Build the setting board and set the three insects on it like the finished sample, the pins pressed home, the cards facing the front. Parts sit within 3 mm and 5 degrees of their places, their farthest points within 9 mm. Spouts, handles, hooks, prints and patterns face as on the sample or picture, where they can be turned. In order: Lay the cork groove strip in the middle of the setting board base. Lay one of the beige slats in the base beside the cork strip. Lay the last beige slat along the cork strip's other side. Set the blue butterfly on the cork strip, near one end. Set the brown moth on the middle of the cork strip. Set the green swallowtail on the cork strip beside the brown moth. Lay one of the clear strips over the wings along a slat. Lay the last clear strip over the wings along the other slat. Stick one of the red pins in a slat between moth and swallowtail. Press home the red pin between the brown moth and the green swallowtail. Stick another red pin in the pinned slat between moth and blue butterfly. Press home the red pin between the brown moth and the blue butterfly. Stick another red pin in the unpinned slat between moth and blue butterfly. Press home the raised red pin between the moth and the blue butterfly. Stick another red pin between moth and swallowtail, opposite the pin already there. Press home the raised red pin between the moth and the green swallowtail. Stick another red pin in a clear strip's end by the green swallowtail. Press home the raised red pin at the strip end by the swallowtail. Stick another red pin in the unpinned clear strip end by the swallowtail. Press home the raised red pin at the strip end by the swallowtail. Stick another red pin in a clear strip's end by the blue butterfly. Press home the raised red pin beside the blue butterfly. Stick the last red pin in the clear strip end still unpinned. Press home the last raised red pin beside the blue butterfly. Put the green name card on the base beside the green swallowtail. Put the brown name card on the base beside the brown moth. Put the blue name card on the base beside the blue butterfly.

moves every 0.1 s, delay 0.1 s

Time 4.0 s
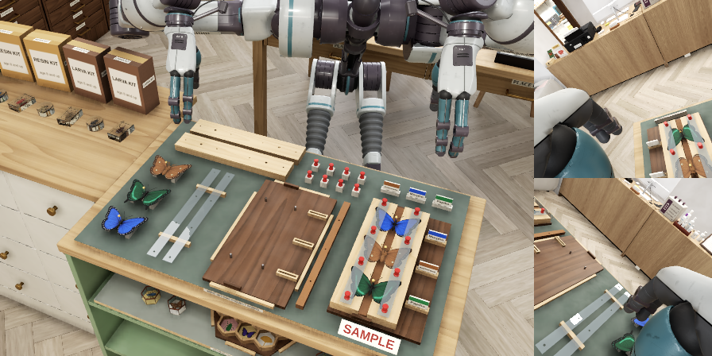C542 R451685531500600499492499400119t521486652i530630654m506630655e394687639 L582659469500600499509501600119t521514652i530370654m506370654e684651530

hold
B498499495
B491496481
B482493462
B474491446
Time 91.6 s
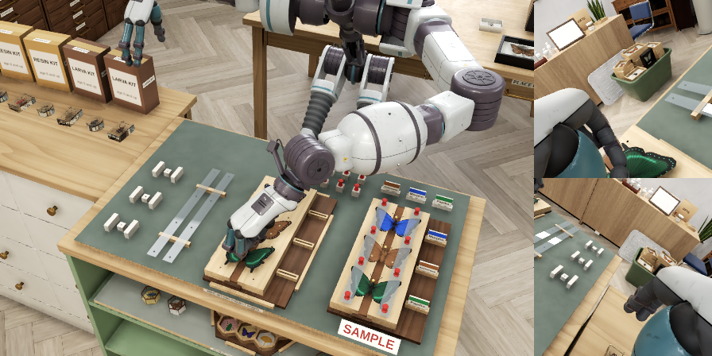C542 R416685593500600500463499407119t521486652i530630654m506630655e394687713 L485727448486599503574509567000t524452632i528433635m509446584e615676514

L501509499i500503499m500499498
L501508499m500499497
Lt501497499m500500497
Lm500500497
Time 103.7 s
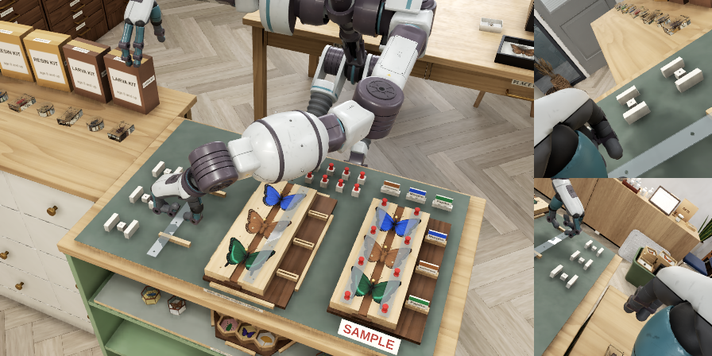C542 R416685593500600500463500407119t521486652i530630654m506630655e394687713 L443733478497600502592504460012t524465634i526419635m509446593e560688523

L499506500
hold
hold
hold
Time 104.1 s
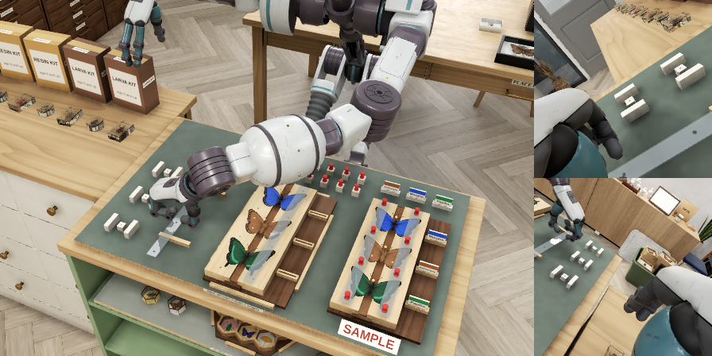C542 R416685593500600500463499407119t521486652i530630654m506630655e394687713 L442736478497600502592504460012t524465634i526419635m509446593e560689523

L501504500499500500500
L501507501
L500508501
L500506501
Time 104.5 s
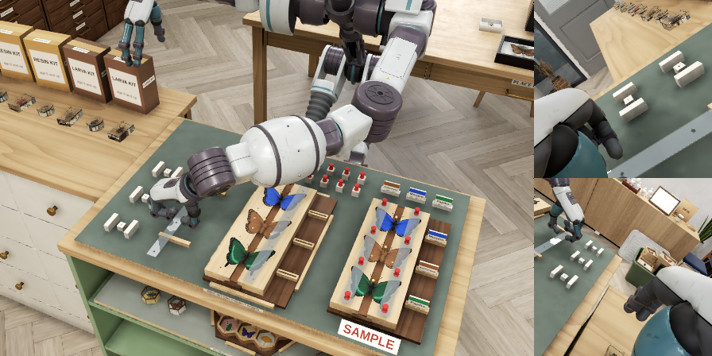C542 R416685593500600500463499407119t521486652i530630654m506630655e394687713 L443737478497600501592504460012t524465634i526419635m509446593e561690523

L500505500
L500504500
hold
hold
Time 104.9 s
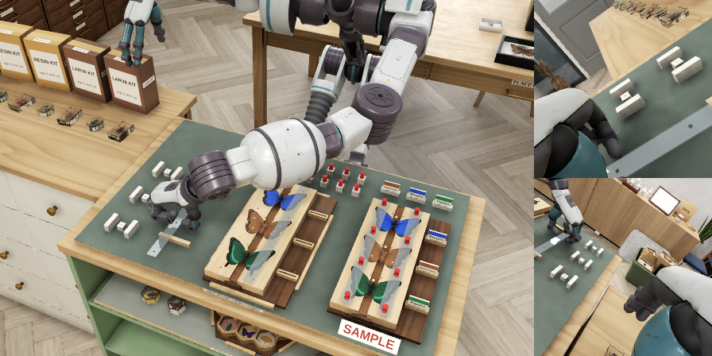C542 R416685593500600500463499407119t521486652i530630654m506630655e394687713 L442739478497600501592504460012t524465634i526419635m509446593e561692523

hold
Lt500497500i500503500
Lt500495500i500505500
hold
Lt500502500i500501500
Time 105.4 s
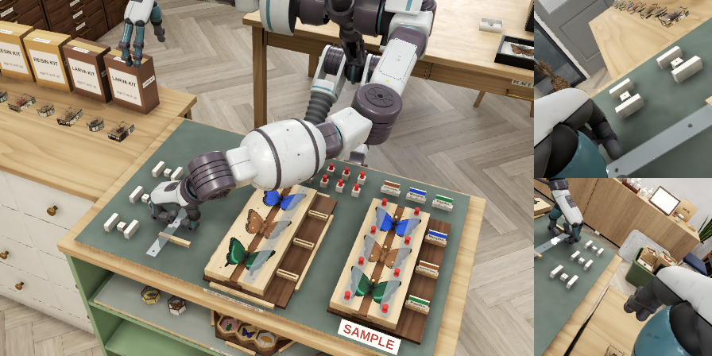C542 R416685593500600500463499407119t521486652i530630654m506630655e394687713 L442739478497600501592504460008t524462634i526421636m509446593e561691523

Lt500500499i500502499m500500499
Lt501497498i501504498m500501496
Lt501494497i501505497
Lm500500496
Lt500494498i501506498m500500496
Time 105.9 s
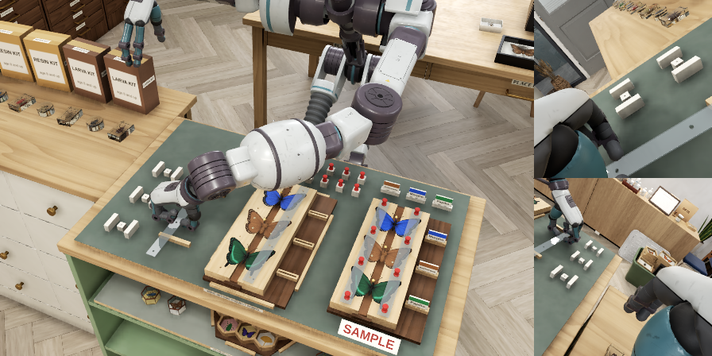C542 R416685593500600500463499407119t521486652i530630654m506630655e394687713 L442739478497600501592504460007t525462633i526423634m509446589e561691523

Li501505499m500500496
L500496500m500500496
L501489500m500500496
L503482498m500500496
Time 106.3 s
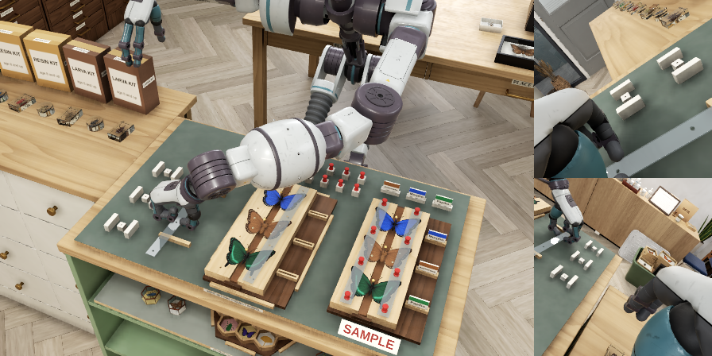C542 R416685593500600500463500407119t521486652i530630654m506630655e394687713 L442737478497600501592504460005t524460632i527424635m509446584e561691523

L506477497501500500500t501498500i500502500m500499497e504485498
L512477495m500499500
L518479493502500499500
L525484490i500502499m500500503
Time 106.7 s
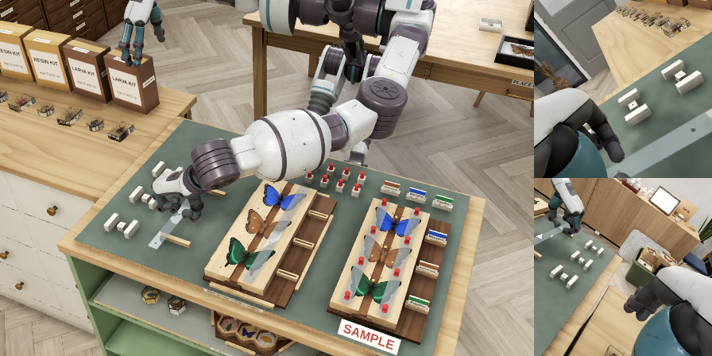C542 R416685593500600500463499407119t521486652i530630654m506630655e394687713 L447729477497600502592504460005t524460633i527425635m509445582e564685521

L531488487502500499500
L537493485503500499500
L542496483e530499492
L545499482502500499500e533500492
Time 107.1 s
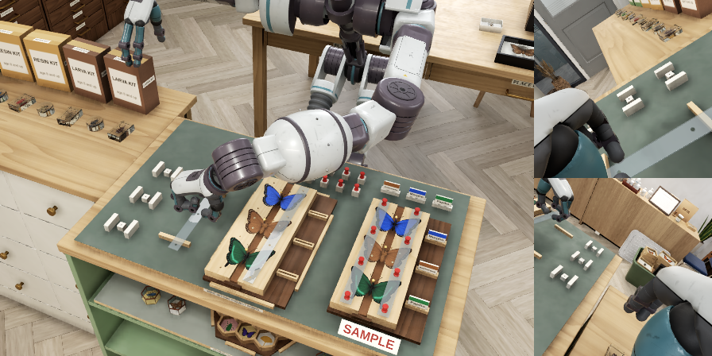C542 R416685593500600499463499407119t521486652i530630654m506630655e394687713 L461725471498600505592504460005t524460633i527425635m509445584e575685518

L545501483502500499500e532501493
L539503486e526503494
L531503488502501499500
L521506492
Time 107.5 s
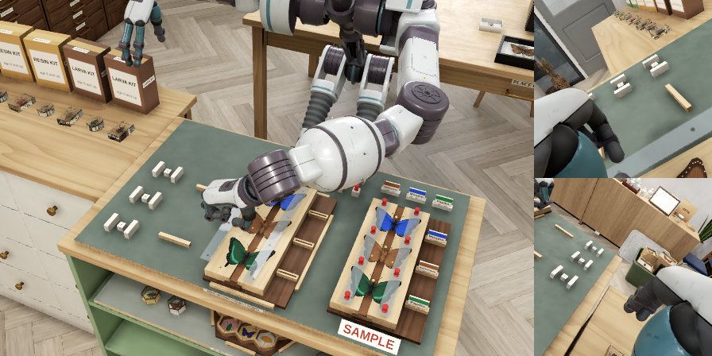C542 R417685592500600500463499407119t521486652i530630654m506630655e394687713 L478726464499600507592504460005t524460633i527425635m509445584e586686515

L511507496
L504506498
hold
hold
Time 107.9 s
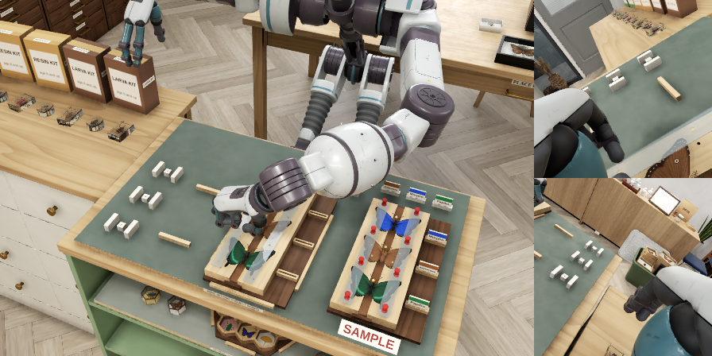C542 R416685593500600500463499407119t521486652i530630654m506630655e394687713 L481728463499600508591504460005t524460633i527425635m509445584e588687515

hold
hold
L500505501497499499500
L500510502495499499500
L500512502495499499500
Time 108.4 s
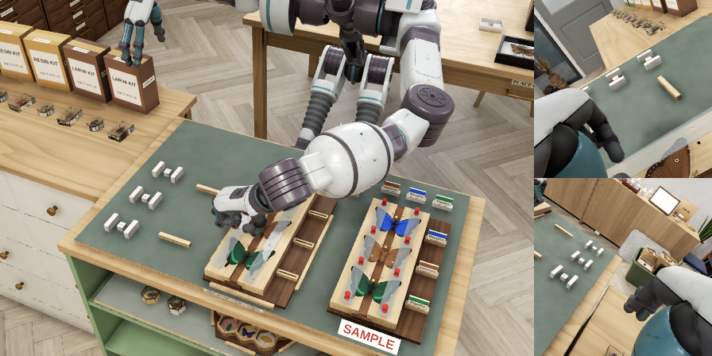C542 R416685593500600500463499407119t521486652i530630654m506630655e394687713 L481729463500600505592502460005t524460633i527425635m509445584e590688515

L500511501
L500508501499500500500
L500506500
L500503500
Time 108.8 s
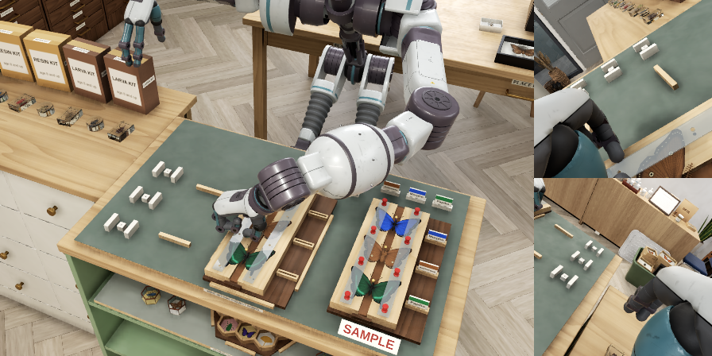C542 R416685593500600500463499407119t521486652i530630654m506630655e394687713 L481733463501600502592500461005t524460633i527425635m509445584e592689515

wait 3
Lt500499500i500501500
Lt500500501i500501500
Lt500501500i500499500
hold
Lt500502500i500498500
Lt500502500i500498500
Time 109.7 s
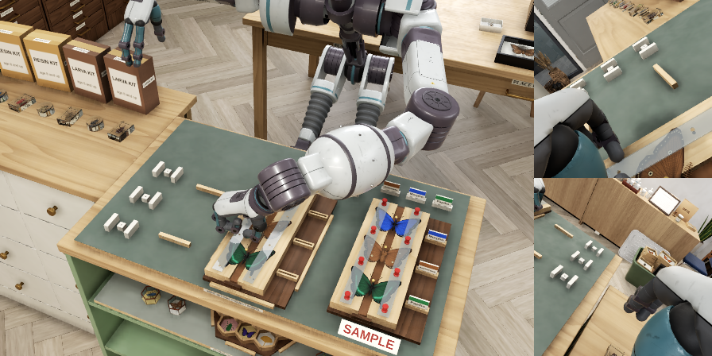C542 R416685593500600500463499407119t521486652i530630654m506630655e394687713 L481733463500600502592500461006t524461633i527424635m509445584e592690515

Lt500505501i499496500
Li499496500
Lt500503500i499496500
Li499497501
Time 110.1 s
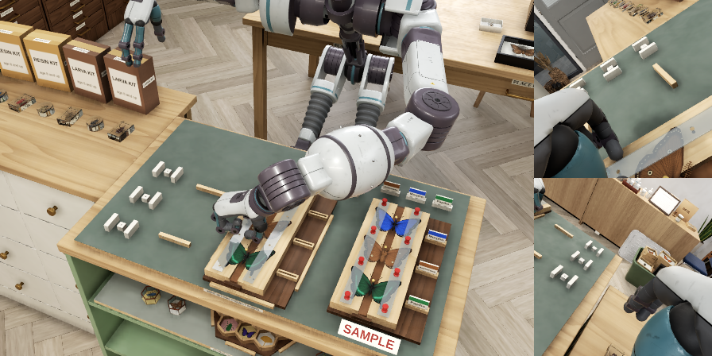C542 R416685593500600500463499407119t521486652i530630654m506630655e394687713 L481733464500600502592500461012t524465633i526420634m509445584e591690515

L500496500
L500487500e500490500
L501481502499498500500t500499500i500499500m500500501
L504480506498494500500i500501500m500500505
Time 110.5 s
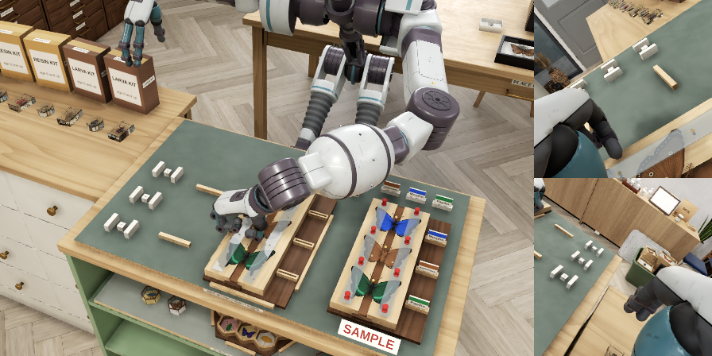C542 R416685592500600500463500407119t521486652i530630654m506630655e394687713 L481730463500600502592500461014t524466633i526418635m509445584e592687515

L510485513498489501500m500500506
L518488521497486501500m500500506
L525491531497485502500m500500504e564492501
L530492540497484502500e569490505
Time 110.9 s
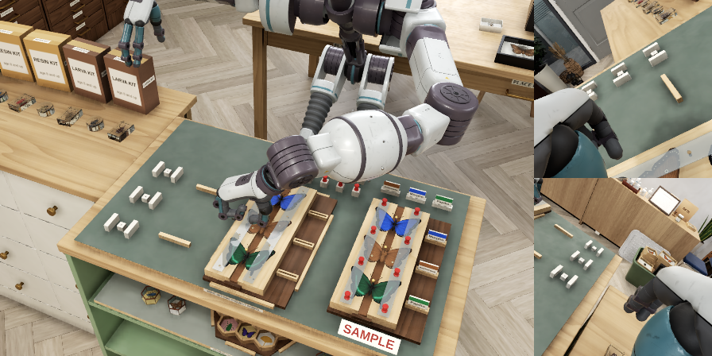C542 R416685592500600500463500407119t521486652i530630654m506630655e394687713 L485724470500600497597499476012t524465633i526419635m509446591e611684514

L534494545497484502500e569490509
L535497547498484502500m500500501e564490512
L535499547498484502500e557489514
L535499547498484501500e553490516
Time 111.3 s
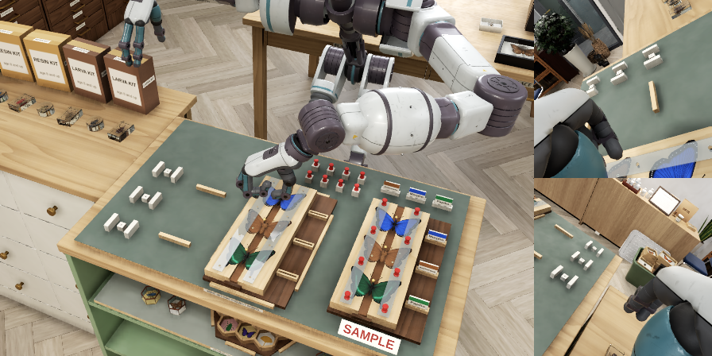C542 R416685593500600499463499407119t521486652i530630654m506630655e394687713 L499722487498600492600502499012t524465633i526419635m509446592e638679518

L535500547497484501500e548491517
L535501547498484501500e542494517
L534502547498484501500e538496517
L533504545498484501500e535496517
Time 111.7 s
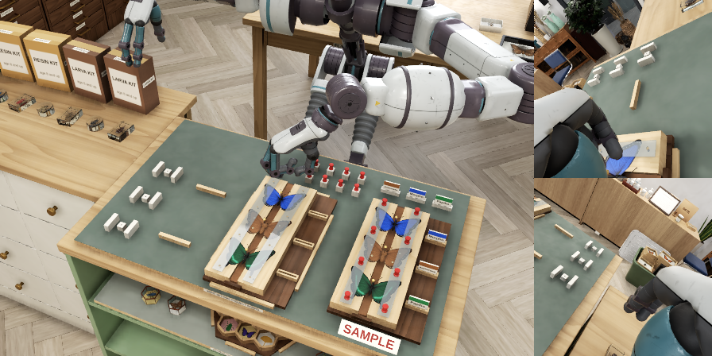C542 R416685593500600499463499407119t521486652i530630654m506630655e394687713 L514723506498599488598504521012t524465633i526419635m509446593e656677525

L531506542497484501500
L527510537497484500500
L521513529498485500500
L514516521498486500500
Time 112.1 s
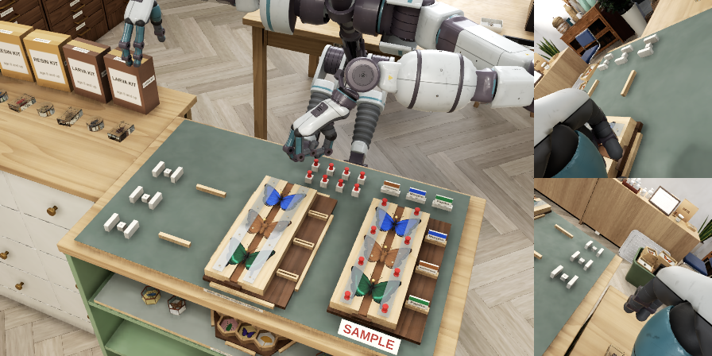C542 R416685593500600500463499407119t521486652i530630654m506630655e394687713 L526725523500598483590508543012t524465633i526419635m509446593e665677530

L508517513498489500500
L503516506499494500500
L501511501
hold
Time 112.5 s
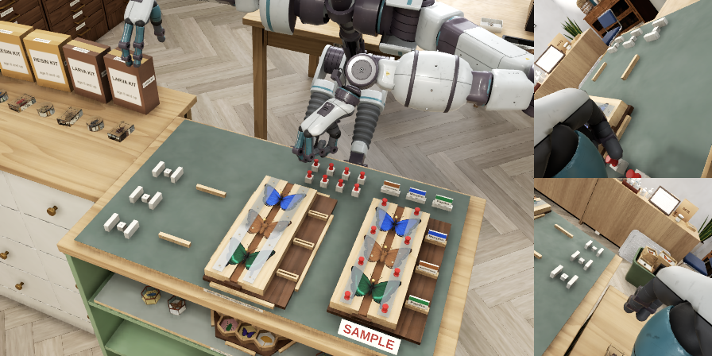C542 R416685593500600500463500407119t521486652i530630654m506630655e394687713 L529732527501598481584509554012t524465633i526419635m509446593e665681530

L500502500
hold
hold
L500503500t500497500i500503500e501496500
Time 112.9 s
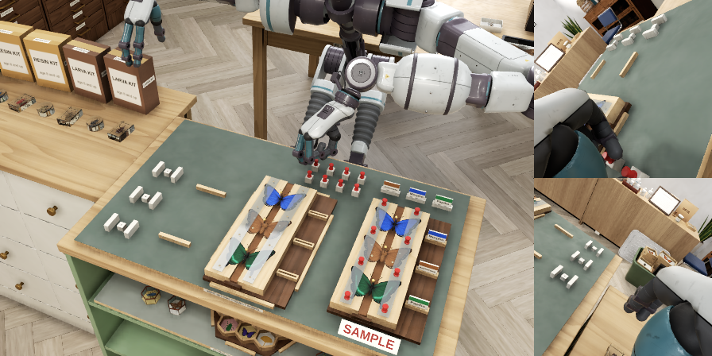C542 R416685593500600500463499407119t521486652i530630654m506630655e394687713 L529733527502598481584509554012t524465633i526419635m509446593e665681530

L501506500t500499500i500502500e500499500
L501507500t501497499i501504499m500500497
L501506500500501499500t500499500i500501500m499500500
L500504500t500501500i500502500
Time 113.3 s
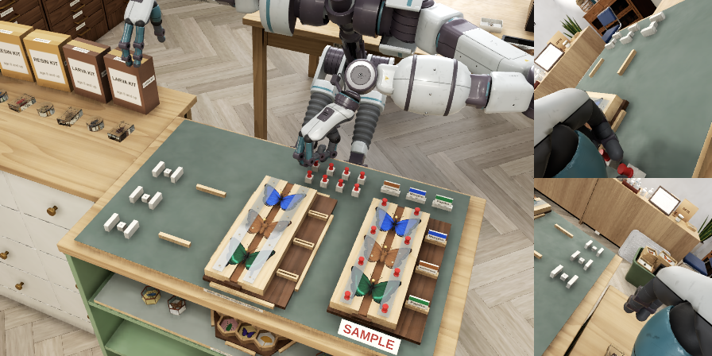C542 R416685593500600500463499407119t521486652i530630654m506630655e394687712 L530735527502598481584509553008t524463633i526422635m509446591e665681530

L500504501500500500500t500498499i500503499m500500499
Lt500499500i500501500m500500501
Li500501499
Li500498501m500500502
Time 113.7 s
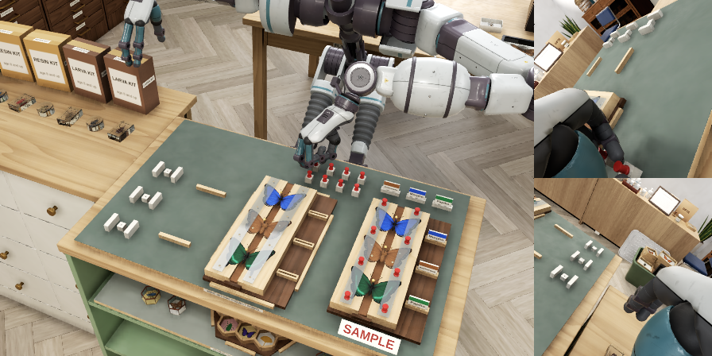C542 R416685593500600500463499407119t521486652i530630654m506630655e394687712 L530736527502598481584509553006t524461633i526424635m508446592e665682530

hold
Lt500499501i500501501
Lt500496500i501505500
Lt500495500
Li501505500
Lt500497500i500505500
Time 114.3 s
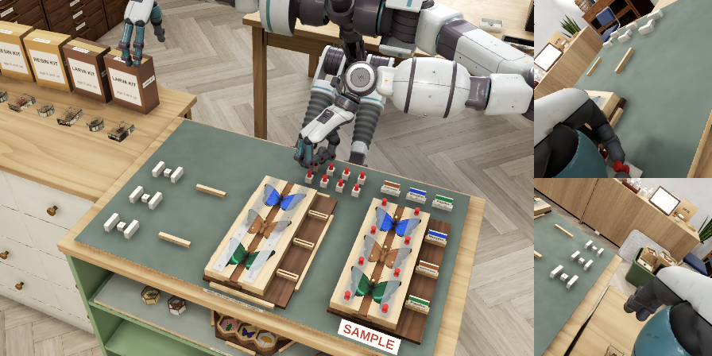C542 R416685593500600500463499407119t521486652i530630654m506630655e394687712 L530736527502598481584509553001t524458633i527427635m508446593e665682530

Lt500502500i499500500
Lt500500499i500501499m500500499
Lt500497498i500503498m500500496
Lt501495498i501504498
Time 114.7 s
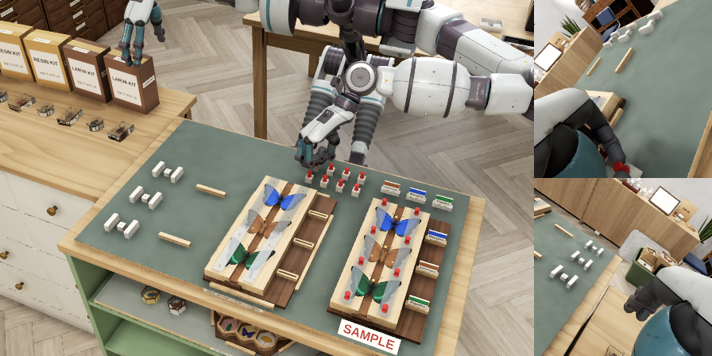C542 R416685593500600500463499407119t521486652i530630654m506630655e394687712 L530736527502598481584509553001t524458633i527428635m508446593e665682530

Lm500500496
L500498500t501495498i501505498m500500496
L500492500m500500496
L499484499t500496499m500500496
